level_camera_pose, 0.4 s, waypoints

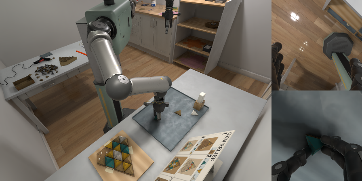R 97 775 575, 0 100 0, 5 0 100, 18, tips 0 -19 145, 23 16 147, 0 16 147, -23 100 131. L 247 459 1273, 0 100 0, -26 0 -96, 126, tips 0 76 145, 23 -74 147, 0 -74 147, -23 -74 147. Base. Camera 1653, -5 68 73, 100 7 0
R524694394500600500505500600018t500500500i500500500m500500500r500500500 L562615568500600500474500404126t500500500i500500500m500500500r500500500 B500500500

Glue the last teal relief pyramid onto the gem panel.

R517683388500600504518496598003t500506498i500495499m500495499r500490507
